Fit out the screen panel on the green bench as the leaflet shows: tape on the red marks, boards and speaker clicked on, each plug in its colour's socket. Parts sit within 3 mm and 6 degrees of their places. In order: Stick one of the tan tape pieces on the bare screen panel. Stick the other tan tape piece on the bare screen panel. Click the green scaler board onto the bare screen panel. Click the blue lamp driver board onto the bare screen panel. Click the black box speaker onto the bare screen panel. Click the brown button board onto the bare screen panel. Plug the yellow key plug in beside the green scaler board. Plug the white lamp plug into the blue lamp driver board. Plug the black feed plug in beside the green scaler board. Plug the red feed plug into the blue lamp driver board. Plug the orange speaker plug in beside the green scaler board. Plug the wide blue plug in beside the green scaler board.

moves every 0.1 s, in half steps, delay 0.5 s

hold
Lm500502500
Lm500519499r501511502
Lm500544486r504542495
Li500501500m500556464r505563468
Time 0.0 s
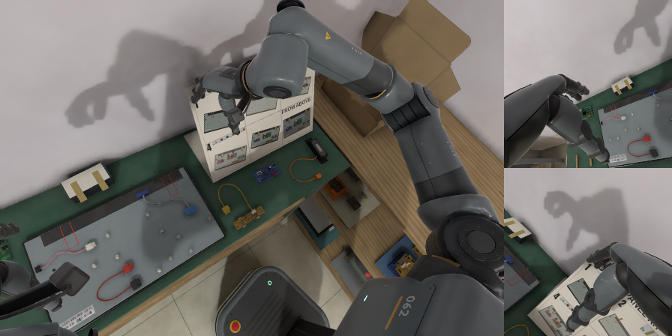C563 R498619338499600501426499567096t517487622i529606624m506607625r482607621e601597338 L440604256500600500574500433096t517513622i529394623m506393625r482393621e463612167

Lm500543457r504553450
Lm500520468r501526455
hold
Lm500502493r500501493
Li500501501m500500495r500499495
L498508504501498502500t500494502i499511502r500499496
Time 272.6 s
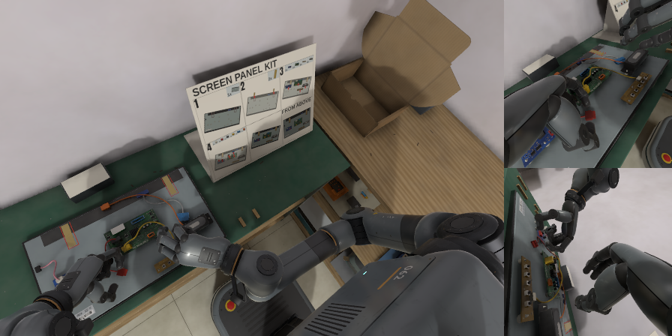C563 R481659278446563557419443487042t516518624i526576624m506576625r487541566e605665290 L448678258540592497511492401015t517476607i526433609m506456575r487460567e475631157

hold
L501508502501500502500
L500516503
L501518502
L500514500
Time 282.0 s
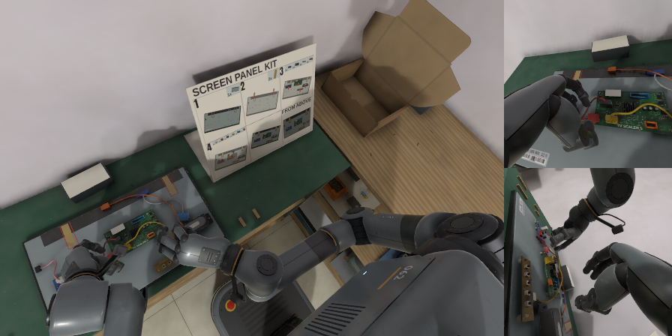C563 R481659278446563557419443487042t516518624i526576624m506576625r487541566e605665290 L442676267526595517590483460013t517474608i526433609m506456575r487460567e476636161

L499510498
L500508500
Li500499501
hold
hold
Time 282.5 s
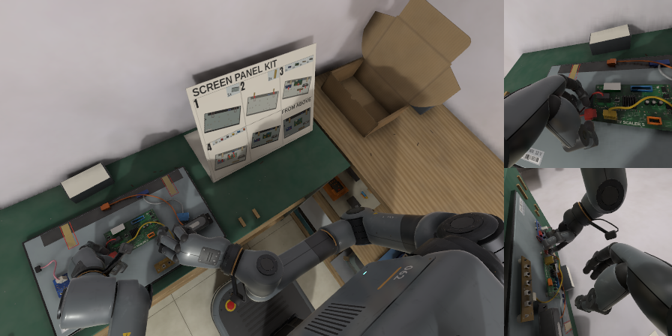C563 R481659278446563557419443487042t516518624i526576624m506576625r487541566e605665290 L442682267525596514590482461013t517474608i526433609m506456575r487460567e477637161

hold
L499500498500508500500t500498500i500502500
L497500500500512500500t500495500i499505500
L498500501500508500500
Li499505500
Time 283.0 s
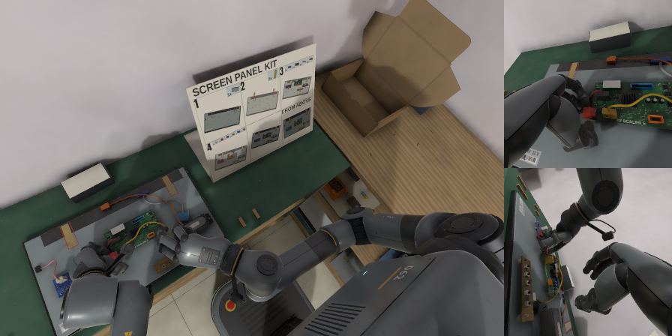C563 R481659278446563557419443487042t516518624i526576624m506576625r487541566e605665290 L442683267525596514590482461013t517474608i526433609m506456575r487460567e477638162

Li499505500
Lt501503500i500503500
Lt501500499i500503498m500500499
L502498499t501496498i500506497m500500497r500500497
L502492499
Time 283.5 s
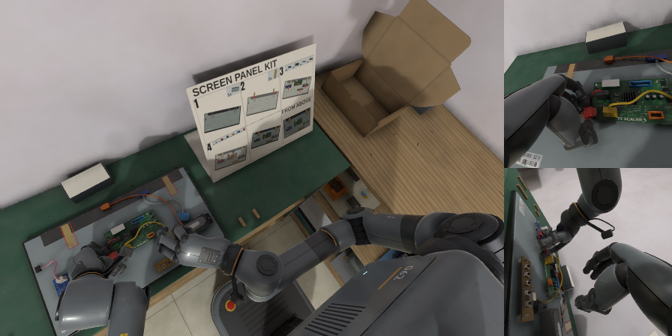C563 R481659278446563557419443487042t516518624i526576624m506576625r487541566e605665290 L442683267526596513588482456007t517470608i525437609m506456575r487460567e476637161

L505486496m500500497r500500497
L509482489t500496499i499507496m500500497r500500497
L514480486t500495499i499509495m500500497r500500497
L520484480m500500497r500500497
L522492479t501497499i500506497m500500497r500500497
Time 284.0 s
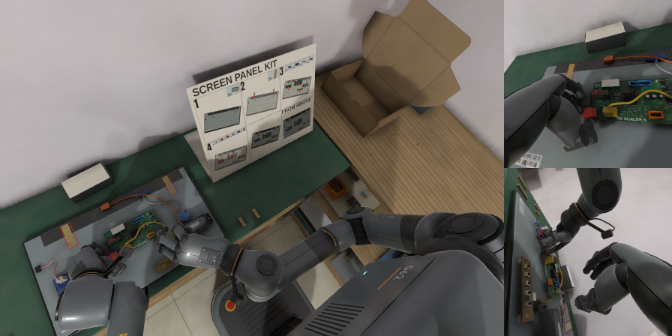C563 R481659278446563557419443487042t516518624i526576624m506576625r487541566e605665290 L442683267526596513588482456006t517470607i525440610m506456573r487460565e476636161

L524496482t501496499i499507497m500500497
L527496485i499508496m500500497r500499497
L524494488i499506497m500500497
L519496489
Lm500499498r500499499
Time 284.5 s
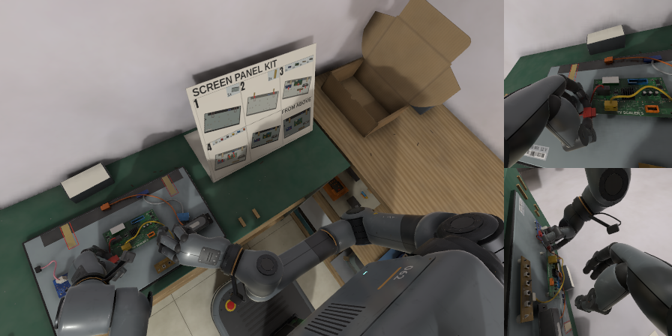C563 R481659278446562557419443487042t516518624i526576624m506576625r487541566e605665290 L445679263526596513588483456004t516469607i525440610m506456569r487460561e479635157

hold
L500500500r500499499
Lt502494498i500506497
L502496499
L500486500t502493497i499507496r500499500e493490498
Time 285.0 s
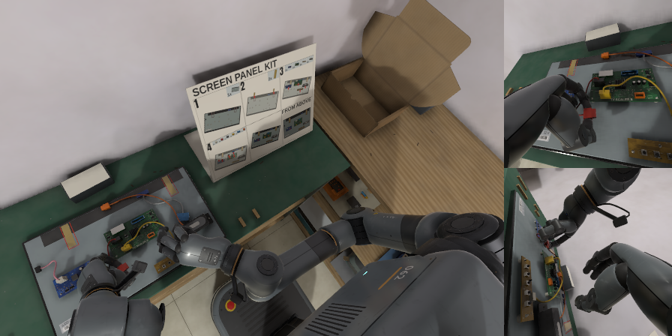C563 R481659278446562557419443487042t516518624i526576624m506576625r487541566e605665290 L451678260526596513588482455005t516470608i525441609m506456564r487459557e482634153

L500476500500502500500
L499472498500510503500
L496474498501518504500
L494482500504526507500
L494490502503532510500i499508496
L493496501503534510500t502492497
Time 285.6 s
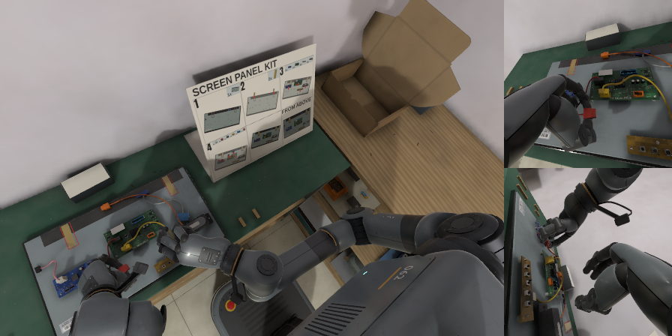C563 R481659278446563557419443487042t516518624i526576624m506576625r487541566e605665290 L451676260526596513588482455005t516469607i525441609m506455563r486457556e481632153

L491496502503534510500
L493496501503534510500
L492496499503534510500
L493498501504534507500
L493496501504534507500
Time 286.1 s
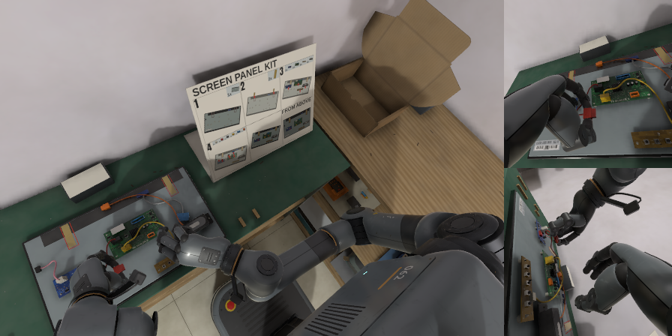C563 R481659278446562557419443487042t516518624i526576624m506576625r487541566e605665290 L449671260522597509576489437005t516469607i525442609m506455563r486457556e480628150

L492496499503534510500
L493496498503534510500
L494498500503534510500
L493496501505534509500
L493496501505534509500
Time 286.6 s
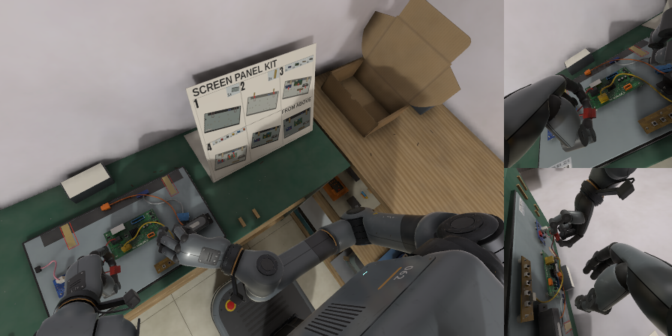C563 R481659278446562557419443487042t516518624i526576624m506576625r487541566e605665290 L447670260516599506552496415005t516469607i525442609m506455563r486457556e479622149

L492498499503534510500
L493498501503534510500
L492496499505534512500
L493498498507532515500
L493500498509530516500
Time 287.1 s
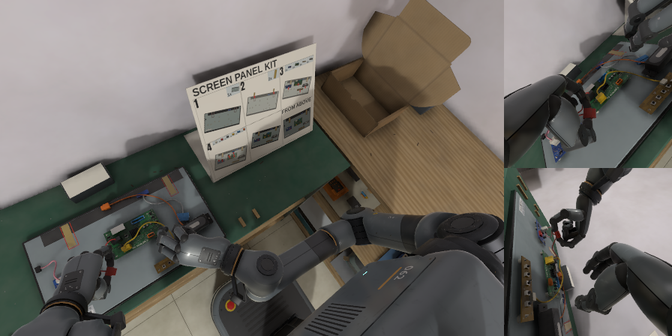C563 R481659278446562557419443487042t516518624i526576624m506576625r487541566e605665290 L445669260509599506522504403005t516469607i525442609m506455563r486457556e476617149

L492500496513526518500
L490500498515522521500
L492504496518518524500
L492504496521516524500
L490504495522514526500
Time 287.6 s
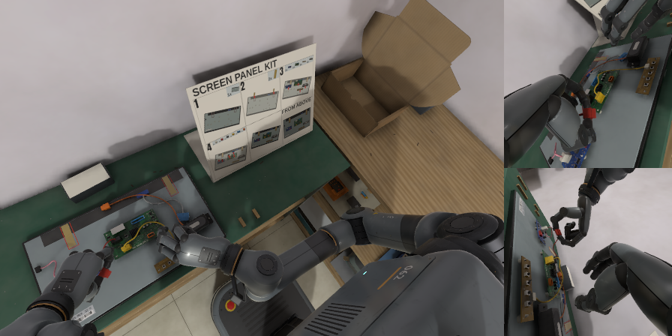C563 R481659278446563557419443487042t516518624i526576624m506576625r487541566e605665290 L442669260499600509490509401005t516469607i525442609m506455563r486457556e475616150

L490504495522512526500
L492506496524510525500
L492508496524510525500
L490508495524510525500
L489506496524510525500
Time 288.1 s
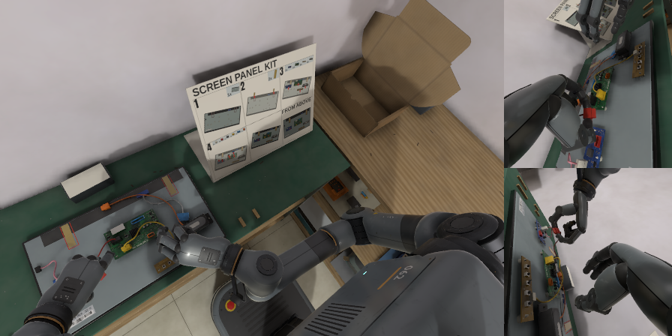C563 R481659278446563557419443487042t516518624i526576624m506576625r487541566e605665290 L439669259481594527468520407005t516469607i525442609m506455563r486457556e482623146

L489508496524512525500
L490508498522512526500
L490508498522510526500
L489508496524510525500
L489510496522512523500
